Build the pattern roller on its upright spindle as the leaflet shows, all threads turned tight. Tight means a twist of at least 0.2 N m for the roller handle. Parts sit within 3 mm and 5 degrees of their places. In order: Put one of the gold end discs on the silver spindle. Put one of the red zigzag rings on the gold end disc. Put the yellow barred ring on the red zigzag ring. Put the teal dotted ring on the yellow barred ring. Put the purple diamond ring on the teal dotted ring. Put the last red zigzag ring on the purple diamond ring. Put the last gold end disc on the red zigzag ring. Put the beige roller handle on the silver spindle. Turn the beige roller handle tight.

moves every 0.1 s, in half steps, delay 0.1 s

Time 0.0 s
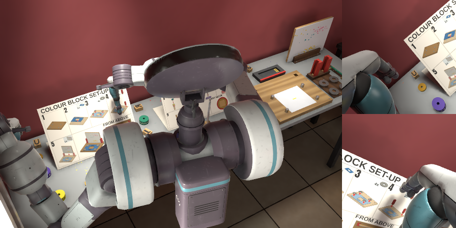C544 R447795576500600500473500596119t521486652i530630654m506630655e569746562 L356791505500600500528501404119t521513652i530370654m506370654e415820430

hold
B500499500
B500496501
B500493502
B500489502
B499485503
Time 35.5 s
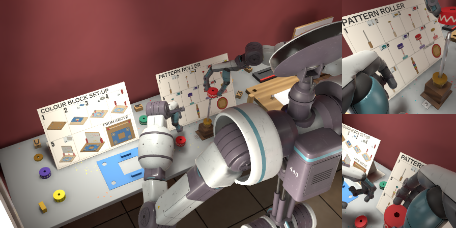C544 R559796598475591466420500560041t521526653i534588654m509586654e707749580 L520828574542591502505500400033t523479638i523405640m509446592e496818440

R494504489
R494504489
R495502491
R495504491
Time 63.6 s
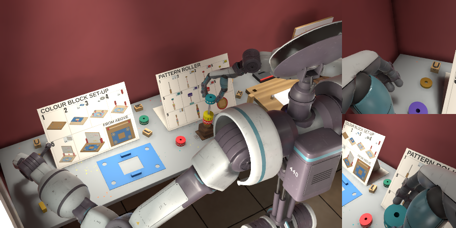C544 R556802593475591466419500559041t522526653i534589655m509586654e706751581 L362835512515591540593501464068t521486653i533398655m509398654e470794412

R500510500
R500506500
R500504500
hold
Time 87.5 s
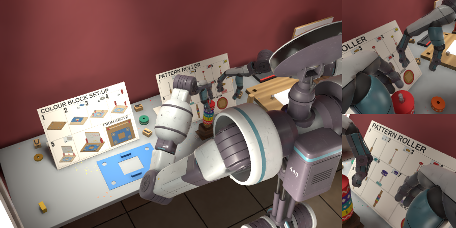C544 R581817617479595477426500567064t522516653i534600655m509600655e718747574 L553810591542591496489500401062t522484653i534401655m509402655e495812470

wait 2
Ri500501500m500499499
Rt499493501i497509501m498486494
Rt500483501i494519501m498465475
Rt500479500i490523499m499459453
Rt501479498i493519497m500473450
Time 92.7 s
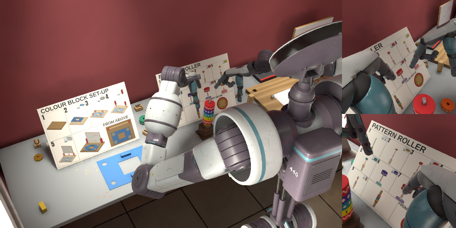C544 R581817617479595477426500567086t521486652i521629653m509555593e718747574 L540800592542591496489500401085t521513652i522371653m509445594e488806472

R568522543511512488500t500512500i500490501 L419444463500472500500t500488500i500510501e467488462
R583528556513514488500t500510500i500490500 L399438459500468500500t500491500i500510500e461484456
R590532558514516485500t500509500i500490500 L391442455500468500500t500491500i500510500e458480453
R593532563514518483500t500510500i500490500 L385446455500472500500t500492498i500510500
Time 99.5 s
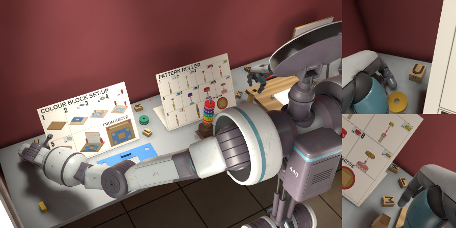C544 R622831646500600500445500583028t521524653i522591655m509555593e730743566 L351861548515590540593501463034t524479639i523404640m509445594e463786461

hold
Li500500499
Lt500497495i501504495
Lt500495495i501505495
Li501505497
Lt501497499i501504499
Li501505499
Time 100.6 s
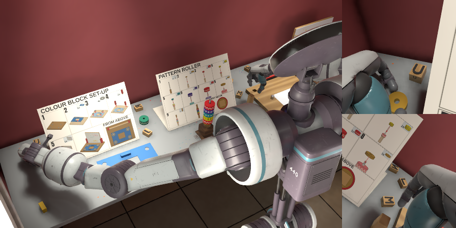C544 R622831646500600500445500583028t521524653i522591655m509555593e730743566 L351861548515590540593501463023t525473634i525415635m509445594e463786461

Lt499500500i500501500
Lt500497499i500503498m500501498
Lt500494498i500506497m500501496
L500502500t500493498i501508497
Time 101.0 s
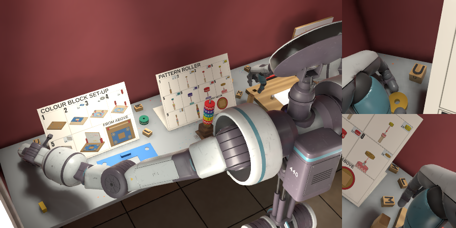C544 R622831646500600500445500583028t521524653i522591655m509555593e730743566 L351861548515590540593501463020t524472633i526416636m509445593e463786461

Lm500500496
Lm500500496
L500504500m500500496
Lm500500496
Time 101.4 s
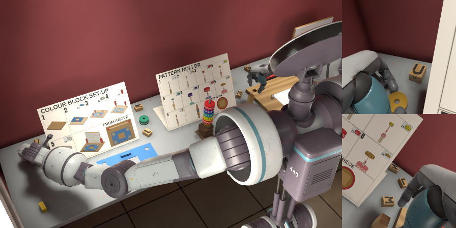C544 R622831646500600500445500583028t521524653i522591655m509555593e730743566 L351861548515590540593501463020t524471634i525416636m509446588e463786461

hold
Lm500500496
hold
Lm500500496
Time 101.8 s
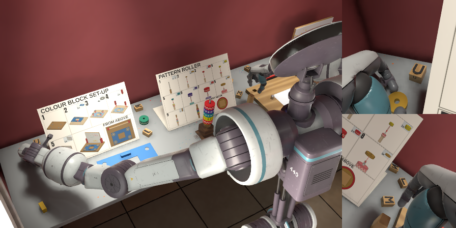C544 R622831646500600500445500583028t521524653i522591655m509555593e730743566 L351861548515590540593501463020t524471634i525416636m509446584e463786461

L500492500
L500476500m500499498
L497446499
L499418496
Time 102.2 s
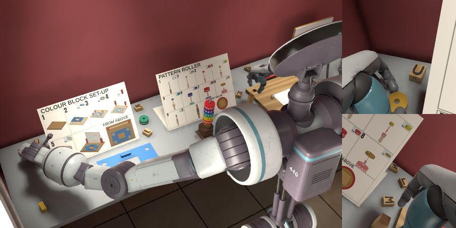C544 R622832646500600500445500583028t521524653i522591655m509555593e730744566 L351859548515591540593501463020t524471634i525416636m509446579e463787460

L503400489500506500500
L507390481499510498500
L506380473499514498500
L509372468501518497500
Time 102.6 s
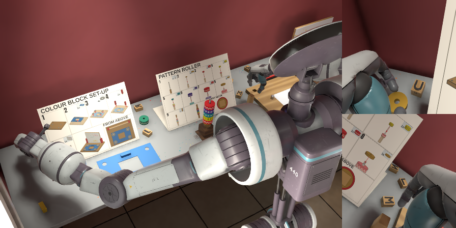C544 R622831646500600500445500583028t521524653i522591655m509555593e730743566 L351840546516591539592501461020t524471634i525416636m509445579e462787450

L509368463501522497500
L511366463499522498500
L516366465499522498500
L526368469501522497500
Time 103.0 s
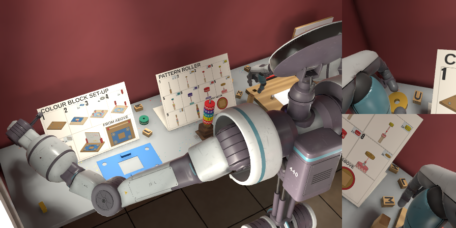C544 R622831646500600500445500583028t521524653i522591655m509555593e730743566 L354814539520591536586501449020t524471634i525416636m509445579e457782439

L543374476501522497500
L558380484501522497500
L578394496499522498500
L597410507499522498500
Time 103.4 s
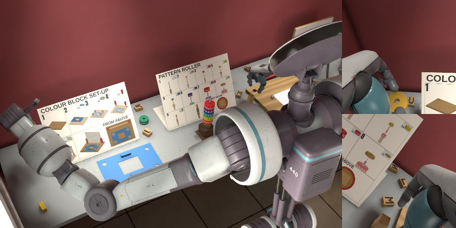C544 R622831646500600500445500583028t521524653i522591655m509555593e730743566 L363788534525591533578501437020t524471634i525416636m509445579e453776431

L615434518499522498500
L624454526501520496500
L629472535501518496500
L630484540501516496500
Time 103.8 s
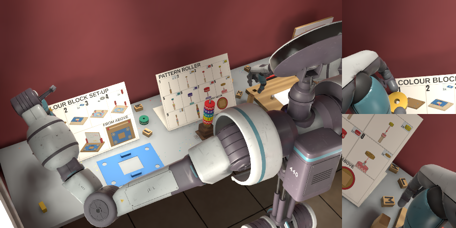C544 R622831646500600500445500583028t521524653i522591655m509555593e730743566 L385773537529591529568502427020t524471634i525416636m509445579e454777426

L631490542501514497500
L634496544501514497500
L634494544501514497500
L634494544499512496500
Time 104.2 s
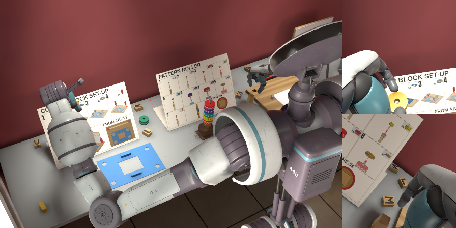C544 R622831646500600500445500583028t521524653i522591655m509555593e730743566 L412771545532591526561502421020t524471634i525416636m509445579e458783426

L631494542499512498500
L632494544501512497500
L632496544501514497500
L632494544499514498500
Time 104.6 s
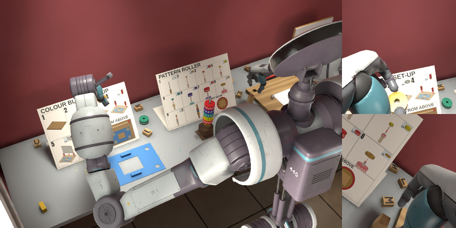C544 R622831646500600500445500583028t521524653i522591655m509555593e730743566 L436770553533591524555501417020t524471634i525416636m509445579e461787429

L632492544499512498500e516520550
L634494544501512497500e520524557
L634494544501512497500e519522559
L633494542499514498500e518518563
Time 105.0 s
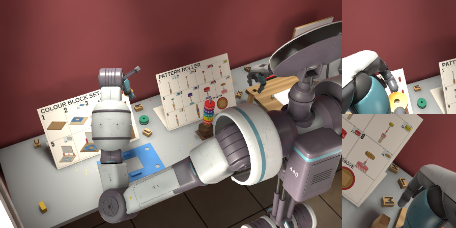C544 R622831646500600500445500583028t521524653i522591655m509555593e730743566 L467769563536591520547501412020t524471634i525416636m509445579e464791439

L631490542500512500500e522516571
L631492542500512500500
L633500542499514498500
L633504542501516497500
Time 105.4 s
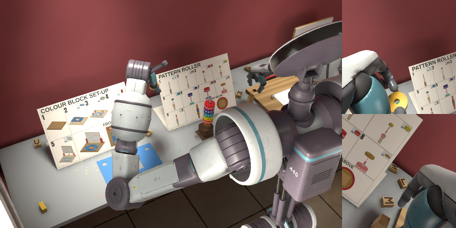C544 R622831646500600500445500583028t521524653i522591655m509555593e730743566 L494768571538591517539501408020t524471634i525416636m509445579e468794453

L629514543502518499500
L626530540500522500500
L621548537500526500500
L615566537499530498500
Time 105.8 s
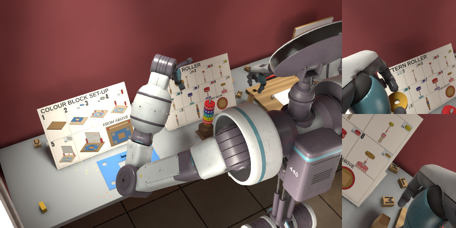C544 R622831646500600500445500583028t521524653i522591655m509555593e730743566 L521771580539591512527500404020t524471634i525416636m509445579e476798468

L604580536501532497500e556538524
L597588534501534497500
L587588529502532499500
L572580523502528499500
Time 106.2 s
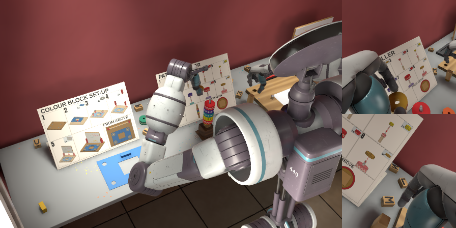C544 R622831646500600500445500583028t521524653i522591655m509555593e730744566 L541784587541591503508500400020t524471634i525416636m509445579e486805474

L549568516502520499500
L526556509499512498500
L509534503
hold
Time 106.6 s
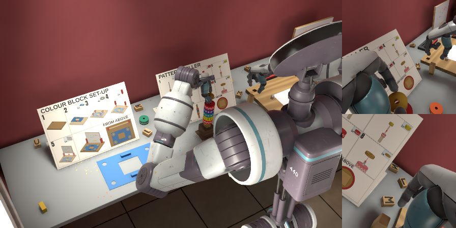C544 R622831646500600500445500583028t521524653i522591655m509555593e730743566 L555801591541591495489500401020t524471634i525416636m509445579e492808476

hold
hold
hold
L500496500
L500492500
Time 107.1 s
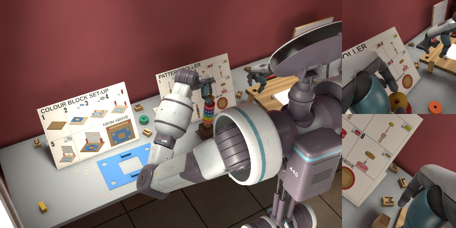C544 R622831646500600500445500583028t521524653i522591655m509555593e730743566 L555802591542591495489500401020t524471634i525416636m509445579e492809475

L502492499
hold
hold
hold
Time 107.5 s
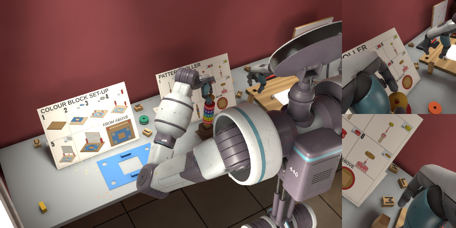C544 R622831646500600500445500583028t521524653i522591655m509555593e730743566 L555801591542591495489500401020t524471634i525416636m509445579e492809475

L500500500
L500504500
L500508500
L499510498
L499510498
L500512500
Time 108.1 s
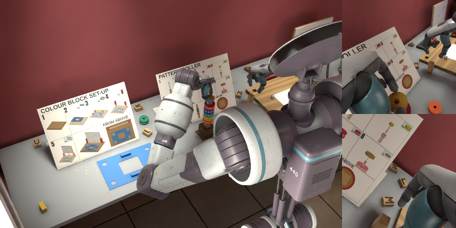C544 R622831646500600500445500583028t521524653i522591655m509555593e730743566 L555803591542591495489500401020t524471634i525416636m509445579e493809474

L500512500
L500510500
L500510500
L500510500
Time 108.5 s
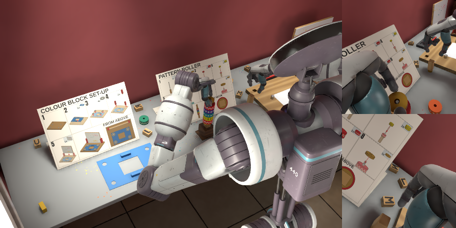C544 R622831646500600500445500583028t521524653i522591655m509555593e730743566 L555805591542591495489500401020t524471634i525416636m509445579e493810473

L500510500
L500510500
L500508500
hold
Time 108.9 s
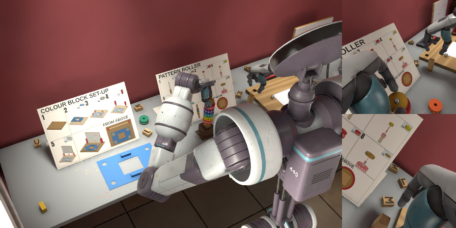C544 R622831646500600500445500583028t521524653i522591655m509555593e730743566 L555807591542591495489500401020t524471634i525416636m509445579e493810472

hold
hold
L500504500
L500508500t500495498i501506498m500499500
Lt500498499i500502499m500499500
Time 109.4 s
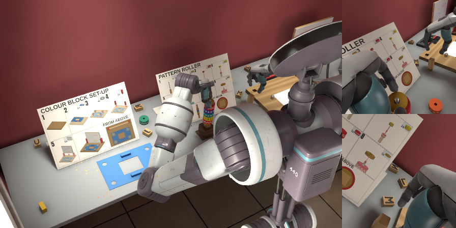C544 R622831646500600500445500583028t521524653i522591655m509555593e730743566 L555808591542591495489500401020t524471634i525416636m509445579e493811472

Lt500501500i500499500m500501500
Lm500501500
Lt500502500i500499500
Lt500503500i499496500m500501505
Lt500506501i499493499m500500507
Lt497507505i498491504m500500507
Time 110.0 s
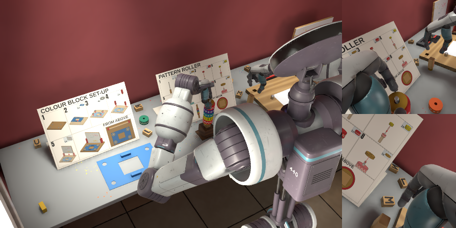C544 R622831646500600500445500583028t521524653i522591655m509555593e730743566 L555809591542591495489500401023t524473634i525414636m509446580e493811472

Lt498505505m500500508
Lt499502502m500500507
Lt501500500
hold
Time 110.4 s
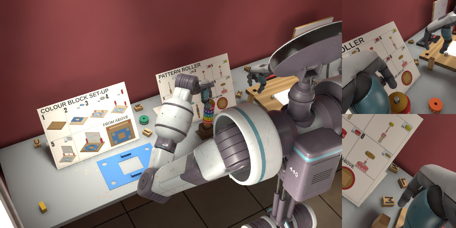C544 R622831646500600500445500583028t521524653i522591655m509555593e730743566 L555809591542591495489500401034t522479639i523405640m509446591e493811472

Lt501500500
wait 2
R497508499500504500500 L492494501
R494518500500508500500 L482484502
R491536499500512500500 L468472504
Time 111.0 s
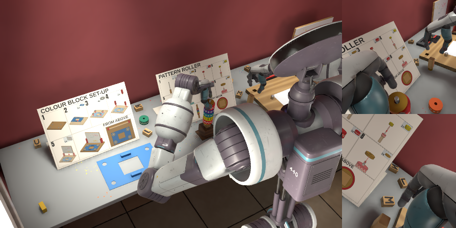C544 R622832646500600500445500584028t521524653i522591655m509555593e730744566 L555808591542591495489500401034t524479638i523405640m509446592e493811472

R489548497500514500500 L458466507
R491552497500510500500 L444464509500502500500
R496548499t500502500i500498500 L433468515500506500500
R498536501t500505500i500495500 L420486525500516500500
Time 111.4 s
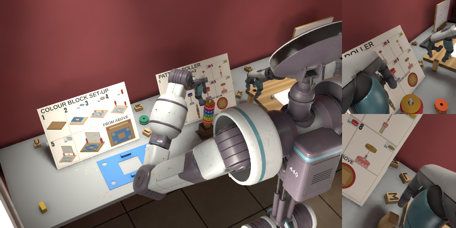C544 R620840645500600500452500588028t521524653i522591655m509555593e727749567 L546802592542591495489500401034t524479638i523405640m509446592e488807473

R499528498t500504499i500496499m500500499 L414508534500526500500
R500516500t500501500i500499500m499500500 L415518536500530500500
Rt500502500i501497500m500500501 L424518532500526500500
Rt500503500m500500501 L445512524500518500500
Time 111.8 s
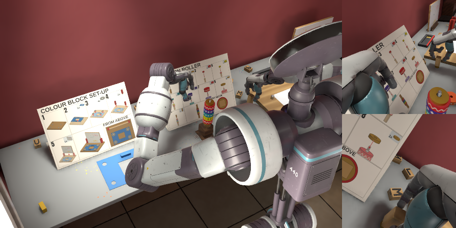C544 R620846645500600500453500588022t522528653i522587654m508554592e725752567 L530802598540591489473500404034t524479638i523405640m509446592e481800477

Rt500504500i500495500 L467508515500512500500
Rt500504500i500496500 L485504507
Rt500503500i500495500
Rt500503500i501495500
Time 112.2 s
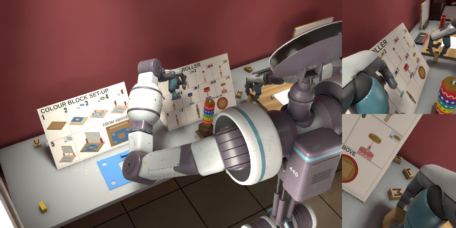C544 R619846645500600500453500588016t522532653i523583655m508554593e725752567 L521804601539591485464500407034t524479638i523405640m509446592e479796481

Rt499503500i500495500
Rt499503500i500495500
Rt500501500i500498500
Rt501505499i501494498m500500498
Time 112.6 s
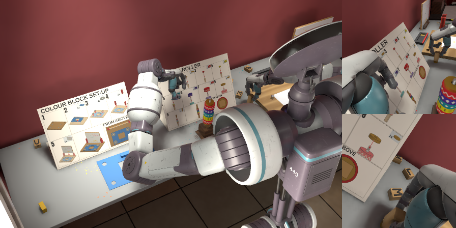C544 R619846645500600500453500588012t521534653i523579655m508554593e725752567 L521804601539591485464500407034t524479638i523405640m509446592e479796481

Rt502510497i502489496m500499496
Rt501512497i502488496
Rt501513497i502488497m500500496
Rm500500496
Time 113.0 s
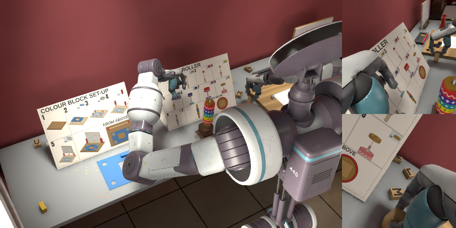C544 R620847645500600500453500588010t522535653i524576654m509554590e725752567 L521804601539591485464500407034t524479638i523405640m509446592e479796481

Rm500500496
R500496500m500500496
R500484500
R500464500m500500496
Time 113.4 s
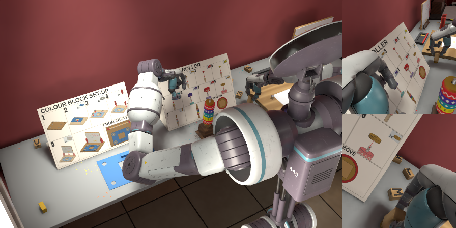C544 R620846645500600500453500588009t522536653i524577655m509554586e725752567 L521804601539591485464500407034t524479638i523405640m509446592e479796481

R497442499500498500500e511470503
R490426495500494500500m500500496e512464505
R474426483500484500500e508468506
R459436471500474500500m500501498e501474508
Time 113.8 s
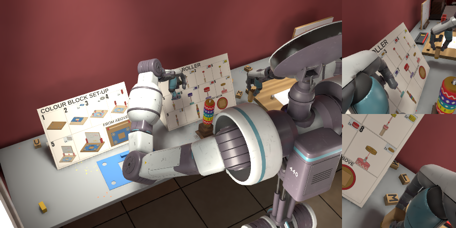C544 R619836645500600500451499587009t522536653i524577655m509554581e728747567 L521804601539591485464500407034t524479638i523405640m509446592e479796481

R442444462500464500500
R432446457500458500500
R426448452497454499500
R423448451498454501500
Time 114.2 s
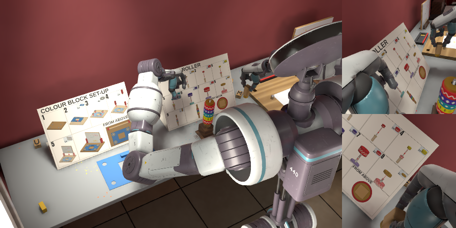C544 R608824637500600501432499574010t522536653i524577655m509555579e727743569 L521804601539591485464500407034t524479638i523405640m509446592e479796481

R424450453498454501500
R428452452498454501500
R429452453500454500500e464484530
R429452453498454501500
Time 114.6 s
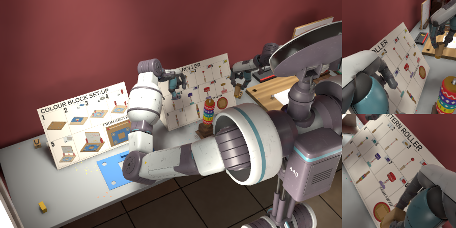C544 R593813627500600501412500548010t522536653i524577655m509555579e721741575 L521804601539591485464500407034t524479638i523405640m509446592e479796481

R429452455498454501500
R429452455498452501500
R429452453498452501500
R427450454498454501500 L500498500
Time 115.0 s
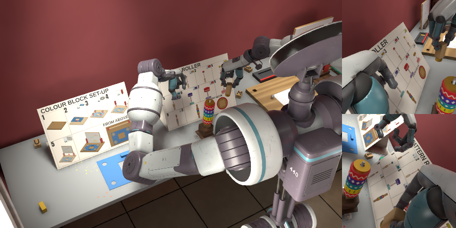C544 R579804618500600501401500517010t522536653i524577655m509555579e712739581 L521804601539591485464500407034t524479638i523405640m509446592e480796481

R423450451498454501500e429492540
R421448450500454500500
R426450452500456500500
R434454456499460498500
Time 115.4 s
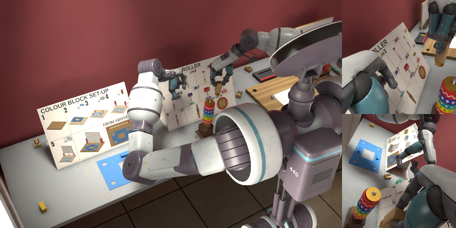C544 R564793608500600501401500484010t522536653i524577655m509555579e698737588 L521804601539591485464500407034t524479638i523405640m509446592e479796481

R450464468497470499500
R466476477498478501500
R484490490
R495496497
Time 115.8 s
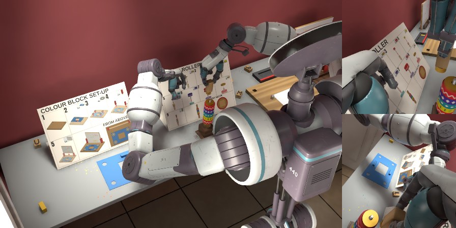C544 R553786600500600500408500462010t522536653i524577655m509555579e685737593 L521804601539591485464500407034t524479638i523405640m509446592e479796481

hold
hold
R501502491
R505504482e510494497
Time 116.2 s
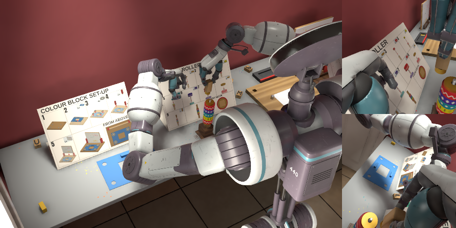C544 R552786600500600500408500460010t522536653i524577655m509555579e685737593 L521804601539591485464500407034t524479638i523405640m509446592e479796481

R510506472
R514504464
R512508467
R509506476t502512497m500501500
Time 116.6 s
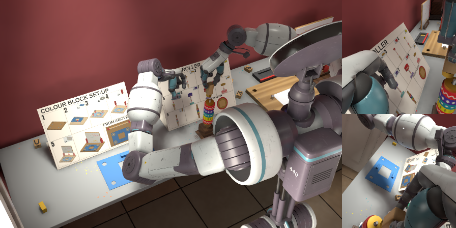C544 R554787595500600500408500461010t522536653i524577655m509555579e687737592 L521804601539591485464500407034t524479638i523405640m509446592e479796481

R503502491
R501500496
hold
hold
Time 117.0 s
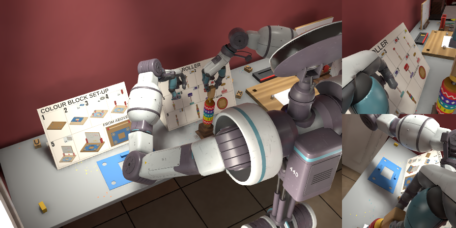C544 R555787592500600500408500461010t522536653i524577655m509556579e689737592 L521804601539591485464500407034t524479638i523405640m509446592e479796481

hold
R500502500
R500506500
R500510500
R500512500
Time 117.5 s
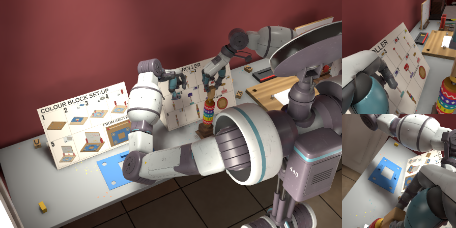C544 R555788591500600500408500461010t522536653i524577655m509556579e689738592 L521804601539591485464500407034t524479638i523405640m509446592e479796481

R500512500
R500510500
R500510500
R500510500
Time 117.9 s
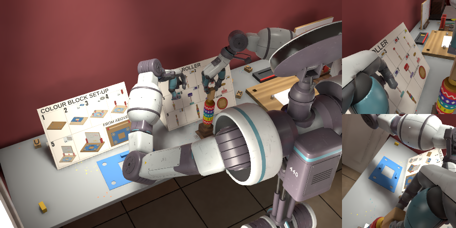C544 R555790592500600500408500461010t522536653i524577655m509556579e689739591 L521804601539591485464500407034t524479638i523405640m509446592e479796481

hold
R500498500
hold
R500498500
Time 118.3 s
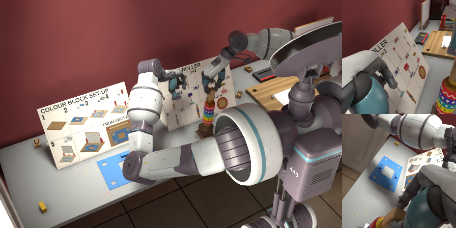C544 R555791591500600500408500461010t522536653i524577655m509556579e689739591 L521804601539591485464500407034t524479638i523405640m509446592e479796481

hold
hold
hold
R500496500500530500500
R500498500500560500500
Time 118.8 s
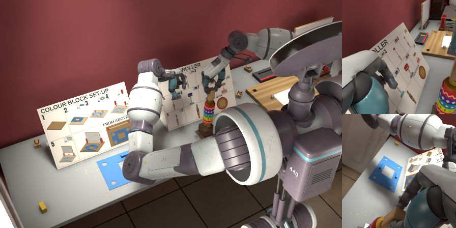C544 R555791592500600500408500462010t522536653i524577655m509556579e689739591 L521804601539591485464500407034t524479638i523405640m509446592e479796481

R501498497500576500500e532516483
R503498497501578502500e520562477
R501498497501564502500t501506499i500494498e507574477
R500498500503534501500t501500500i500499500
